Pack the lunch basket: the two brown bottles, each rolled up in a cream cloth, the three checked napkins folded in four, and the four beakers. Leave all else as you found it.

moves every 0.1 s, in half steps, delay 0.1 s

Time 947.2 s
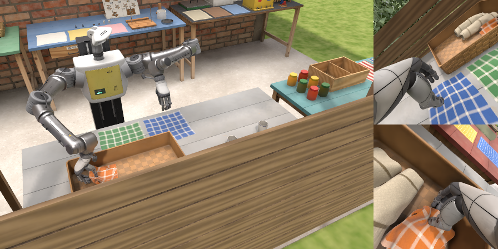C538 R377783507532594514415535462035t514524634i525577635m507574634r489575631e316699558 L466743613500600500459500591049t513482634i525417636m506416635r489416631e512690703

Rt500501500i500500501m500503501
R497496500
hold
R497496500502500501500
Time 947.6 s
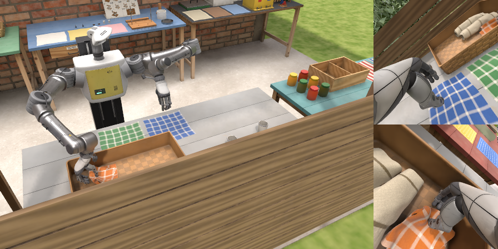C538 R377783507532594514415535462036t514525634i525577636m507577635r489577631e316699558 L466743613500600500459500591049t513482634i525417636m506416635r489416631e512690703

hold
R497498503499500502500
hold
R497498500
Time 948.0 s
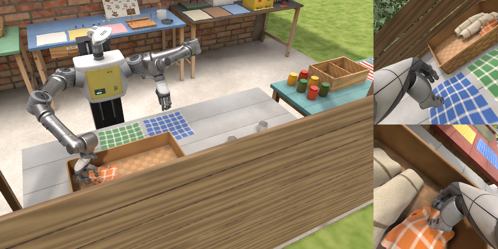C538 R377783507531594514414534462036t514525634i525577636m507577635r489577631e316699558 L466743613500600500459500591049t513482634i525417636m506416635r489416631e512690703

hold
hold
R496488502500500503500
R494476500498500506500
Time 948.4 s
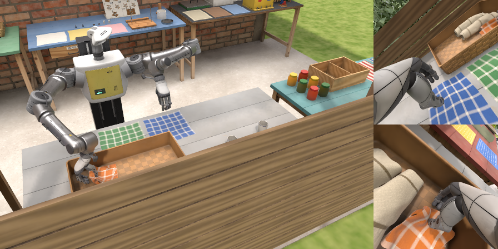C538 R377782507530594514414533462036t514525634i525577636m507577635r489577631e316699558 L466743613500600500459500591049t513482634i525417636m506416635r489416631e512690703

R494462500494500510500
R494454500492498512500
R496448502495498512500
R499448502497498510500
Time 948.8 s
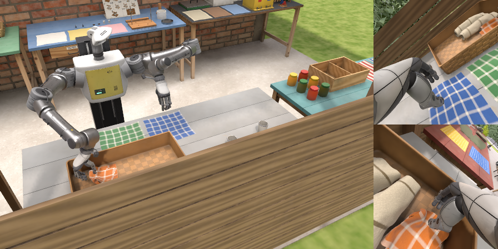C538 R376774507523597511412525460036t514525634i525577636m507577635r489577631e318693559 L466743613500600500459500591049t513482634i525417636m506416635r489416631e512690703

R500448503497496510500
R499448504495492509500
R499450507496490507500
R501450508496488507500
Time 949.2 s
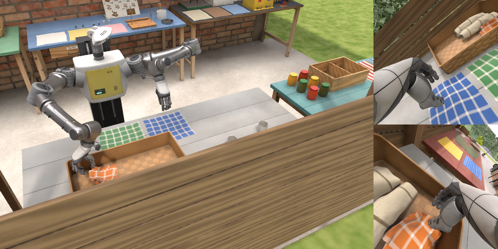C538 R376763507516598509413519455036t514525634i525577636m507577635r489577631e320687561 L466743613500600500459500591049t513482634i525417636m506416635r489416631e512690703

R501450508498486506500e508468512
R502452510496484505500
R502460510497486503500
R502472507499490502500
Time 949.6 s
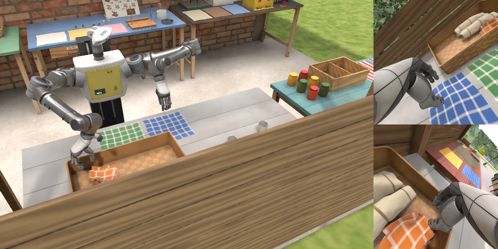C538 R377754509512599508417514446036t514525634i525577636m507577635r489577631e320680564 L466743613500600500459500591049t513482634i525417636m506416635r489416631e512690703

hold
R499496502500498500500
hold
hold
R499494517499492502500t500502500i500497500m500498500r500499500 L490500499t501496500i500502500m500501500r500502500
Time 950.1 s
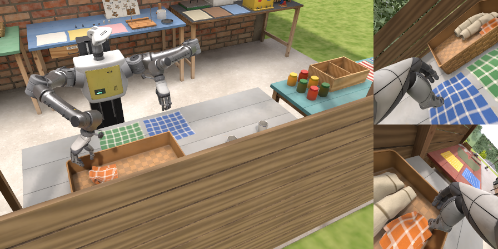C538 R377753509511599508418514444036t514525634i525577636m507577635r489577631e319679564 L466743613500600500459500591049t513482634i525417636m506416635r489416631e512690703

R500490537499484502500t500503500m500499500r500497500 L481504497t501493500i500505500m500505500r500505500
R503486555497474503500t501511498i499492498m500496499 L473508495i500505500m500508500
R504486566496468505500t500501500i500498500m500499500 L465510494t501495500i500506500m500505500r500505500e499496460
R506486570496466505500i500501500m500499500 L462512492t501496500i500506500m500505500r500505500e499500452
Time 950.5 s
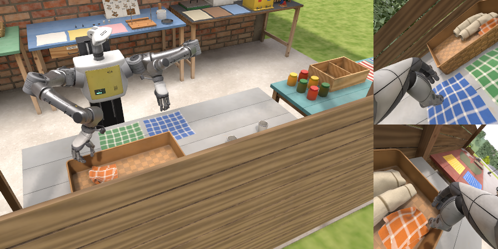C538 R377751517509599508426512433025t515531633i524571635m507574635r489574631e315674566 L462744612500600500459500591037t514475634i525421636m506422635r489421631e512690697

R503488571497466503500 L464512490t500496499i500503499m500501500e500506450
R504492569497466503500 L465514492t501486497i499507498m500504499r500503500e497508451
R503494571497466503500 L464514493t500501500i500501500m500502500e496504452
R503494568497464503500 L464512493t500496499i500503500
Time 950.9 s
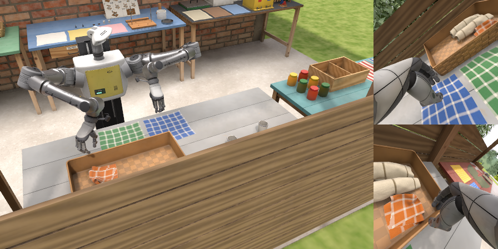C538 R379749531504600506445507417030t515528634i525574635m507574635r489574631e310668569 L455747610500600500458500591023t516466633i524429634m506426635r489425631e511690688

R501494567499464502500 L462512492500502500500t499507501i501498501
R501498567497466500500 L462512492
R501500567497466500500 L462512492t499504501
R501502564499464502500 L464512493i500499500
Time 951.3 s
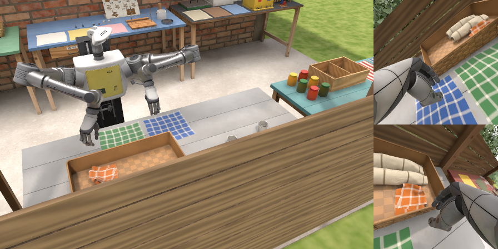C538 R379749545502600504467504406030t515528634i525574635m507574635r489574631e305665572 L448750608500600500459500591028t515472634i525427635m506427635r489426631e510691678

R501504564500464500500 L465512492
R500508562500466500500 L464512490
R500510562498466499500e489492507 L462512492
R501512561497464500500 L464514493
